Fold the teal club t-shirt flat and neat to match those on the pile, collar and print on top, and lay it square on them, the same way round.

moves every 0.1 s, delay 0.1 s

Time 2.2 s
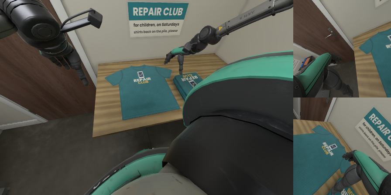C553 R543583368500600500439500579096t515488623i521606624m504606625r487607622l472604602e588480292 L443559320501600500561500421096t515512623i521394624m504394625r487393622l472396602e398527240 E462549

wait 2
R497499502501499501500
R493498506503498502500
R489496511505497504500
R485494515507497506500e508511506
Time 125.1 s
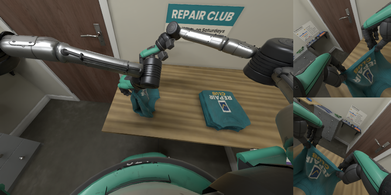C554 R500586358490598483401493514001t519531624i521548625m503546625r487547622l472549609e584535303 L487587324505598518583506444001t515468624i522453624m508451627r487452621l472451609e424518290 E491549

hold
R497504501 L497504501
R495509502 L495509502
R492514503500500499500 L492514503
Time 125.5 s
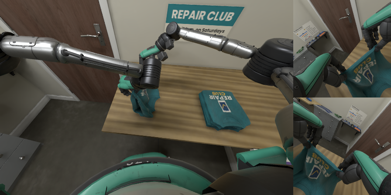C554 R500587358491598483401493514001t519531624i521548625m503546625r487547622l472549609e584535303 L487588324505598518583506444001t515468624i522453624m508451627r487452621l472451609e425518290 E491549

R491516504 L491516504
R489519504 L489519504499500499500
R488521505501499499500 L487521505
R486523505 L486523505
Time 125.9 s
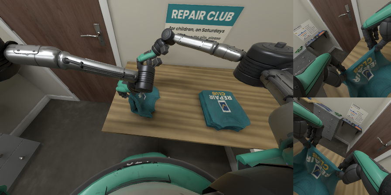C554 R496594359491598483401494514001t519531624i521548625m503546625r487547622l472549609e579538305 L483594326505598518583505444001t515468624i522453624m508451627r487452621l472451609e422521290 E491549

R485525506500500498500 L485525506500500499500e493508498
R485526506500500498500 L485526506499501499500
R484526506500500498500 L484526506499501498500
R484526506 L485526505
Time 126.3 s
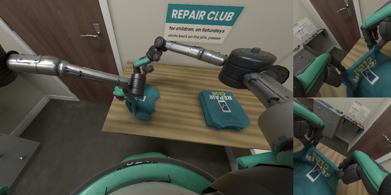C554 R490604362494598483401496513001t519531624i521548625m503546625r487547622l472549609e571543307 L477605329506598516582504443001t515468624i522453624m508451627r487452621l472451609e419525289 E491549

R484525506500500498500e471509502 L485525505499500499500
R486524506e471508501 L486524505499500499500
R486522505501500498500 L486521506499500499500
R488521504 L487520504499500498500
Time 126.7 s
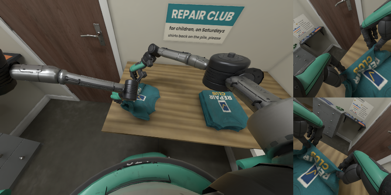C554 R484614364496598483401498513001t519531624i521548625m503546625r487547622l472549609e559547308 L471615331508598515582502443001t515468624i522453624m508451627r487452621l472451609e415529287 E491549

R489517504500499499500 L489517504
R491515504500500499500 L491514503e496504498
R492511503500500499500 L493511502e498502499
R496507502 L496506501
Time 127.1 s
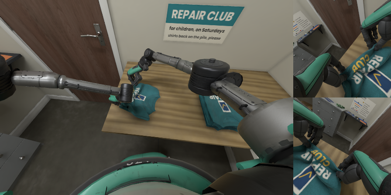C554 R480621366497598483401500512001t519531624i521548625m503546625r487547622l472549609e548551306 L467621332510598514582500443001t515468624i522453624m508451627r487452621l472451609e413533286 E491549

L498503500
hold
hold
R500500500
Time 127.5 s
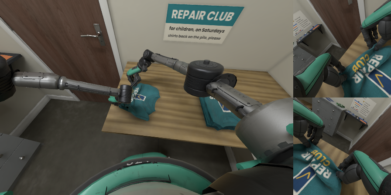C554 R479623366498598483401500512001t519531624i521548625m503546625r487547622l472549609e544551306 L466623333510598515582500443001t515468624i522453624m508451627r487452621l472451609e412533286 E491549

hold
Rt499529489
R500499499t499525491i498487494m502496497r500503500l500503501 L500499500t503476492i498511495m496507495r500498501l499497500
R500498499t497510497i500503500m501509501r500510501l498512501 L500498500t501491498i499496500m497496498r500492501l498489501
R500497500t496494500i500517501m500518501r499520502l499524501 L500497500t500506501i500481502m498482499r500482501l499478501
R500497500t495489500i498521500m501523500r500520500l500519500 L500496500t500512501i498479501m499476501r500482500l500481500
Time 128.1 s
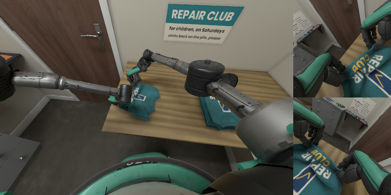C554 R479622366498598483401500512004t519533624i523551626m503552626r487553622l471556610e545551306 L466622333510598515582500443003t515467624i523449625m505447626r487447622l471444610e412533286 E491549

R500496500t497486501i498520499m501519500r501515499 L500495500t500515501i498481500m499482499r501488499l501489499
R500495500t499493500i499511499m501510499l502506499 L500495500t500508500m499492499r501492499l502493499
R501493500i500504500m500503500r500504499 L500494500t500502500r500494500
R500492500 L500493500i500499500
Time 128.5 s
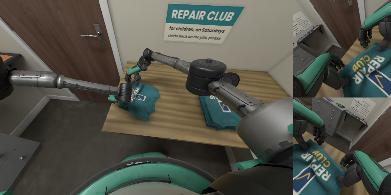C554 R479621366498598483401500512037t515521624i521573625m504573625r488572622l472573610e545551306 L466621333510598515582500443037t515480624i521428626m504427625r488430621l472427609e412532286 E491549

R502490499 L502490499t500499500m500501500r500498500l500499500
R504488498 L505489497
R509486497 L509486496
R512485495 L512484496
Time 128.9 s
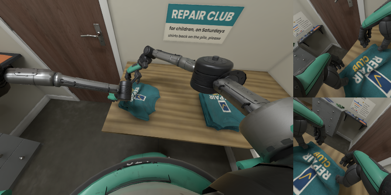C554 R480617366498598483401500512037t515521624i521573625m504573626r487573621l473575610e549549307 L467617332510598514582500443036t515479624i521428626m504428625r488427622l473426609e411531286 E491549

R515484494 L514483495e506491503
R517483494 L517484493e508491504
R520486493 L520487492e513494506
R522492492e530492497 L523492491
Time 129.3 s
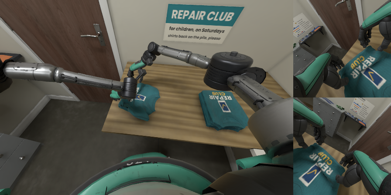C554 R486610364498599483401500512037t515521624i521573625m504573626r487573621l473575610e560546308 L473611330510598515582500443036t515479624i521428626m504428625r488427622l473426609e414528287 E491549

R526496491500500501500e532494496 L527496490
R528498491500501502500 L531499489500500501500
R532502490500502502500 L534501487501500502500
R533503490 L536502486
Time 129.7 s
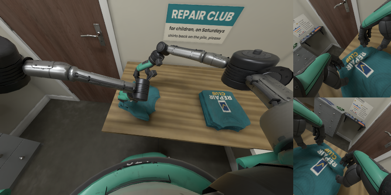C554 R497609360496599483401498513037t515521624i521573625m504573626r487573621l473575610e573543306 L484609326509599515582501443036t515479624i521428626m504428625r488427622l473426609e422528290 E491549

R533504490500502501500 L536504487501500501500
R531504490500501501500 L534504488501500501500e535508506
R529506490500501501500 L531506489e533507504
R526508492 L528507490e527511502
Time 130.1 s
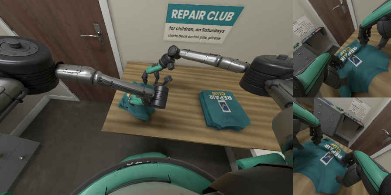C554 R509610356494599484401497515037t515521624i521573625m504573626r487573621l473575610e586544301 L498610320507598516582504443036t515479624i521428626m504428625r488427622l473426609e435532293 E491549

R523511493 L524511492500500500500e521522499
R520514494 L520514493e516528497
R517514495 L516515495e512529496
R514513495 L513514496e509527495
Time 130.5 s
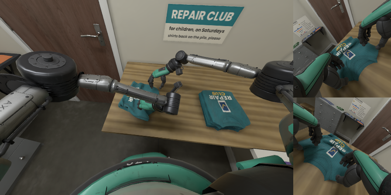C554 R518616353494599484401496516037t515521624i521573625m504573626r487573621l473575610e593546297 L508615317507598516582504443036t515479624i521428626m504428625r488427622l473426609e444540293 E491549

R509509496 L509510497e506520496
R504504498
hold
hold
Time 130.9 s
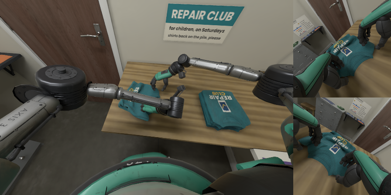C554 R521619352494598484401496516037t515521624i521573625m504573626r487573621l473575610e595547295 L511618316507598516582504443036t515479624i521428626m504428625r488427622l473426609e447547292 E491549

hold
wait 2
R500502500 L500502500
R499506500 L499506501
R499510500 L499510501
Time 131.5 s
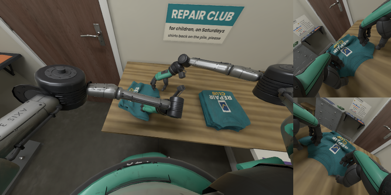C554 R522619352494599484401496516037t515521624i521573625m504573626r487573621l473575610e595547295 L511618316507598516582504443036t515479624i521428626m504428625r488427622l473426609e447547292 E491549

R499513500500500501500 L498513501
R499515500 L499515501
R499515500 L498515501
R499513500 L499513501
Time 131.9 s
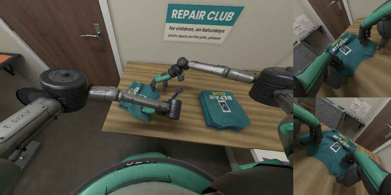C554 R521624352493598484401496516037t515521624i521573625m504573626r487573621l473575610e594549295 L510623317507598516582503443036t515479624i521428626m504428625r488427622l473426609e447550291 E491549

R500511500 L499510500
R500508500 L499504499
L499500499
R501503500499501499500r500500501 Lm500499500
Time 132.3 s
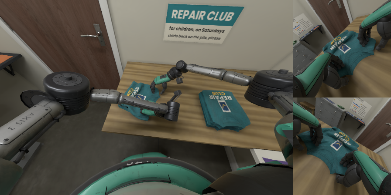C554 R521627352493598484401495516037t515521624i521573625m504572625r487573621l473575610e592552296 L510627317507598517582504443036t515479624i521428626m504428625r488427621l473426609e448552291 E491549

L500501501
R501503500499500499500 L500502501
hold
Rr500501500 Lr499499501
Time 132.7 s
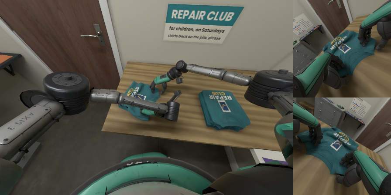C554 R521627353492598484401495516037t515521624i521573625m504572625r487572622l473575610e592552296 L510627317507598517582504443036t515479624i521428626m504428625r488428621l473426609e448552291 E491549

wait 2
Rr500501500
Rt500503500i500497500m500498501r500497500l500498500 Lt500496500i500505500m500502501r500503500l500503500
R501502500t500504500i500495500m500496501r500495500l500496500 Lt500495500i500506500m500504501r500505500l500504500
Rt500504500i500495500 Lt500495500i500507500m500505500r500505500l500505500
Rt500503500i500495500m500496500r500495500l500496500 Lt500495500i500507500m500506500r500505500l500505500
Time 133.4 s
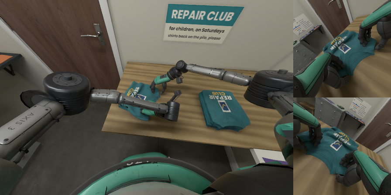C554 R521627353492598484401495516032t515523624i521570625m504570625r488570622l473573610e592552296 L510627317507598517582504443030t515476624i521432626m504430626r487430622l473428609e448552291 E491549

Rt500503500i500495500m500495500r500495500l500495500 Lt500496500i500507500m500506500r500505500l500505500
Rt500503500i500495500r500495500l500495500 Lt500496500i500507500m500505500r500505500l500505500
Rt500503500i500495500m500496500r500495500l500494500 Lt500496500i500507500m500506500r500505500l500505500
Rt500503501i500495500m500496501r500495500l500494500 Lt500496500i500507500m500505500r500505500l500505500
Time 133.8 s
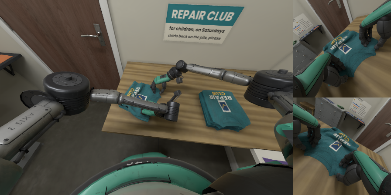C554 R521627352493598484401495516023t515527624i521564625m504565625r488565622l472567610e592552296 L510627317507598516582504443017t515471624i521440626m504437625r487436621l472434609e448552291 E491549

R501503499t500504500i500495500r500495500l500494500 Lt500495500i500507499m500505500r500505500l500505500
Rt499504500i500494500m500497501r500495500l500494500 Lt500495500i500507499m500506500r500505500l500506500
Rt499506500i500494500m500496501r500495500l500494500 L500501500t499495500i500506499m500506500r500505500l500506500
Ri500494500m499496500r500494500l500494499 Lt499495500i500505499m500506500r500505500l500506500
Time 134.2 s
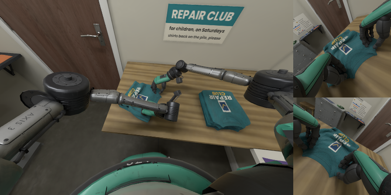C554 R521627352493598484401495516014t515531624i521558626m505560625r488559622l472560610e592552296 L510627317507598516582504443004t516465625i521448626m504443626r487442622l472441609e448552291 E491549

Rt500505500i500494500m499496501r500494500l500494499 L500501501t500495500m500506500r500505500l500506500
Rt500506500i500494499m500495500r500494500l500494500 L500501501t500494499m500506499r500505500l500506500
Rt500507499i500494498m500495500r500494499l501495500 Lt500493499m500505499r500505500
Rt500507500m500501500r500494499 L501502500t500492499r500505500
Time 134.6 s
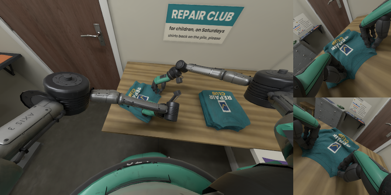C554 R520627352493598484401495516003t515536625i521550626m504556625r487553622l472552609e592552296 L510627317507598516582504443000t515462625i521451625m504450626r487448622l472448610e448552291 E491549

Rt500507500
Rt500508499m500502500 Lt500492499
R502503500t500508499i499499500r501500500l500501500 L500502500t501486495i499508497m501504498
Rt501515494i498494498m500497499 Lt503475489i498514494m501507496
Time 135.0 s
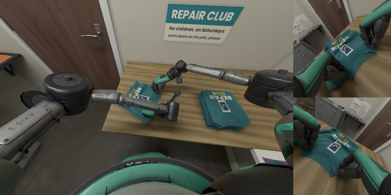C554 R521627352493598484401495516000t516539626i522549625m504556625r487547622l473549609e592552296 L510627317507598516582504443000t515460626i521450626m504452626r487453622l472451609e448552291 E491549

Rt502525489i498488495m501494498 Lt504466484i498519491m501510495
Rt503534484i498481491m501490497r499499500l500499500
Li501520491m501508496
Rt504530486m500492497 L500502500
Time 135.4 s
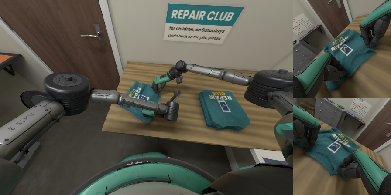C554 R521627352493598484401496516000t514545624i521551626m504554624r488548622l473550609e592552296 L510628317507598516582504443000t514456625i520449626m503454625r487453622l472451609e448552290 E491549

Ri498480491
hold
hold
R501503500
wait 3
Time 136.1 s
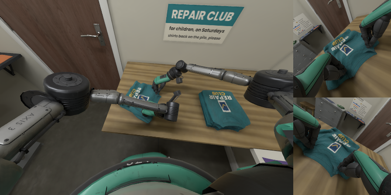C554 R521627352493598484401496516000t514549624i522552626m504552624r487547622l473549609e592552296 L510628317507598516582504443000t514453624i522449626m504455624r487454621l472451609e448552291 E491549

hold
L501503500
hold
L500502500
hold
R501504500
R501503500
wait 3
R501500500 L500499500
R501497501 L500496501e497504498
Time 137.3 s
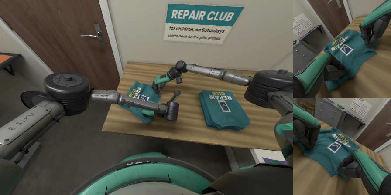C554 R521627352493598484401496516000t514549624i522552626m504552624r487547622l473549609e592552296 L510628317507598516582504443000t514453624i522449626m504455624r487454621l472451609e448552291 E491549

R500494501 L499493501e495505498
R499490501 L499490501e494505498
R498488500 L499488500e495503499
R498487500 L499487500e495502499
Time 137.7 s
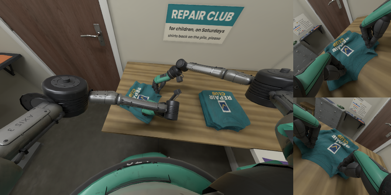C554 R521625352493598483401496516000t514549623i522552626m504552624r487547622l473549609e593551295 L509625317507598516582503443000t514453624i522449626m504455625r487453622l472451609e446554290 E491549

R498490500 L498490500
R499493500 L499493500
R500496500 L499496500t501503500i499502499m500495500r500496500l500499500
Rt503510495i498490496m500498499r500504500l500502500 L500498500t501504500i499501499l501496500
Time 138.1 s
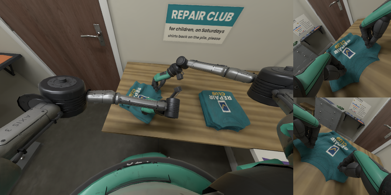C554 R520621353493598483401496516000t514549623i522552626m504552624r487547622l473549609e593549296 L509621317507598516582503443000t514453624i522448626m504455625r487453622l472451609e444554290 E491549

R500499500t503509495l500504500 Lt500504500m500495501
Rt503511494 Lt500498499i500503499m500498501l500498500
Rt503516492i498487494m501497498 Lt500495498i500504499
Rt502513494i499489496m500498499 Lm500501500
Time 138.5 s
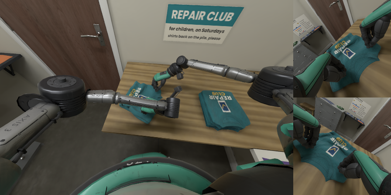C554 R520621353493598483401496516000t514547623i522552626m504551624r487551622l473552609e593549296 L509621318507598516582503443000t515457624i522448626m504450625r487450622l472447609e444554290 E491549

Rt501505498i499494498m500500501
Rt501499499i500497499m500502501 Lt500496499
Li500503499
Rt500500499 Lt500496499
Lt501497499
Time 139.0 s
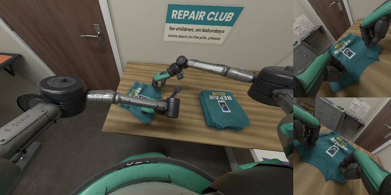C554 R520621353493598483401496516000t514545623i522552626m504553625r487551622l473553609e593549296 L509621318507598516582503443000t514457624i522448626m504450625r487450622l472447609e444554290 E491549

Li499502499
Rm500499500
hold
Lt500496498i500503499
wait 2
L499500499
R500501500501501500500t501499500i500501500m500502500r500503500l499503501 L498500497499501501500t500499500i500499500m500497500r500496500l500497500
Rt501488501i500511501m500507500r500508500l498511501 L497501496t500510501i501490501m500488501r500489501l499489501
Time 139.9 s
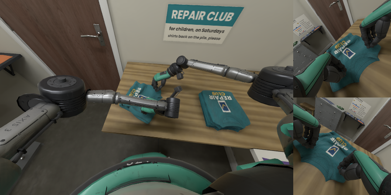C554 R520621353493598483401496516000t513544623i522552626m504553625r487551622l473553609e593549296 L509621317507598516582503443000t514457624i522448626m504450625r487450622l472447609e444554290 E491549

R500502500502501499500t501479501i501518501m500518502r500518500l499519500 L497501495499501501500t500520501i501484501m499483502r500485500l500481500
R499502500502501499500t501479501i500517501m500513500r501515500l501517500 L496502494499501501500t500520500i499481499m500483500r500483500l500486500
R499502500503501500500t500487500i499512499m500512500r501509500 L496502493498502502500i498487499r500489499l501493499
R499502500502501500500m500505499r500507500l501505499 L495502492498502502500t501505500i498494499m501493499r500493500l501494499
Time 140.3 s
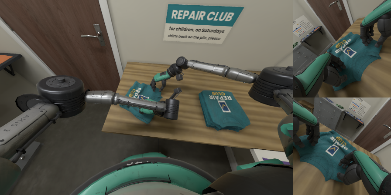C554 R520622353494599486402496518027t515526624i523567627m504567626r487566622l471570610e594549295 L508622316506599515581504442025t514474625i523434626m503434626r487434622l472431610e443554290 E491549

R499502501502501500500t500499500i499502499 L495502492498502501500
R499502500502501499500r500503500 L495503492498502501500
R499502500503502499500 L496502493498502501500l500499500
L497502493498502502500
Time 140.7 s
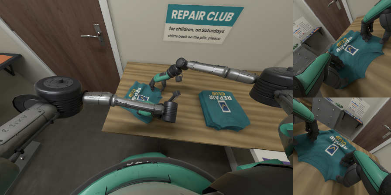C554 R520623353494599489402496519037t515521624i522572626m504572625r487573622l472575609e595549295 L505623313504599512580504440036t515479625i521428625m504427626r487428622l473425609e441554289 E491549

R500501500502501500500 L497501494
R500501501502501500500 L497501495499501501500
L497501497
R500501500
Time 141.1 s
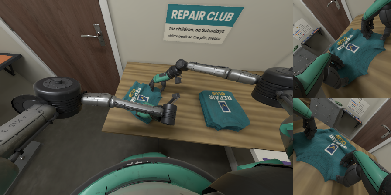C554 R519623354494600492402496521037t515521624i521572626m504572625r488573622l472575609e595549294 L504623310503599510578504438036t515479625i521428625m504427626r487428622l473425609e440555289 E491549

L500500499499500500500
hold
hold
hold
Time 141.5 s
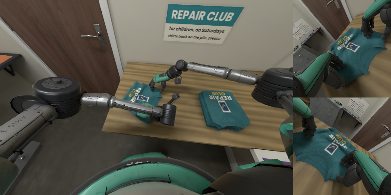C554 R519624354494600492402496521037t515521624i521572626m504572625r488573622l472575609e595549294 L504624310503600509578504438036t515479625i521428625m504427626r487428622l473425609e440555289 E491549

R500502500 L500502500
R499506500 L500506500
R499509500 L500510500
R499511500 L500511500
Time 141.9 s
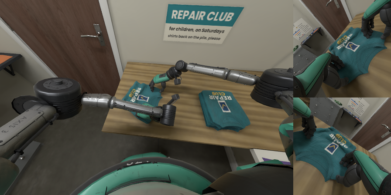C554 R519625354494600492402496521037t515521624i521572626m504572625r488573622l472575609e595549294 L504625310503600509578504438036t515479625i521428625m504427626r487428622l473425609e440555289 E491549

R499509499 L500509500
R499507499 L500505500
hold
Rm500502501 L500502500500501500500m500501500
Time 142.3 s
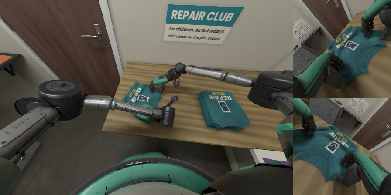C554 R519628354494600493402496521035t515521624i521571625m504571624r488573622l472575609e594551295 L504627310502600510578504438036t515479625i521427625m504427625r487428622l473425609e441557289 E491549

Ri499501500
Rm500503502
R501504499 Li501500500m500500501
Ri500502500
Rm500504502
hold
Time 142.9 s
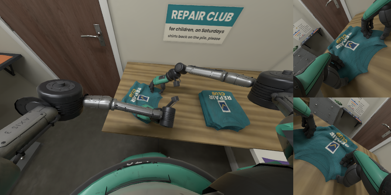C554 R519628354494600493402495521036t515521624i521572625m504571625r488573622l472575609e594551295 L504627310502599510578505437036t515479625i521428625m504428625r487428622l473425609e441557289 E491549

hold
Rt500505500i500496500m500497501r500495500l500494500 Lt500494499i500504500m500505500r500505500l500505500
R500503499m500496500 Lt500494500
Ri500496500m500496500r500495500l500494500 Li500504500r500506500l500505500
R501504499t500504500i500496500m500496500r500495500l500495500 Lt500497500i500504500m500504500r500506500l500505500
Ri500496500m500496500r500495500l500495500 Lt500496500i500504500m500504500r500506500l500505500
